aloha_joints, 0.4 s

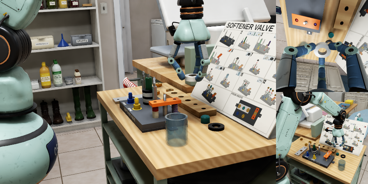R joints 10 18 101 1 53 1, 467 -83 148, 0 0 -100, 98 -21 0, 37, tips 0 -26 146, 23 13 146, -23 13 146. Torso joints 286. Base. Camera 174 -890 340, 16 95 -26, 98 -19 -5
[0.174, 0.320, 1.765, 0.023, 0.932, 0.025, 0.26, 0.000, -0.026, 0.146, 0.023, 0.013, 0.146, -0.023, 0.013, 0.146, 0.286, 0.000, 0.000, 0.000]

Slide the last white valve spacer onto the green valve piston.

[-0.010, 0.180, 1.909, -0.001, 0.927, 0.057, 0.16, 0.000, -0.017, 0.142, 0.010, 0.006, 0.140, -0.010, 0.005, 0.140, 0.286, 0.000, 0.000, 0.000]
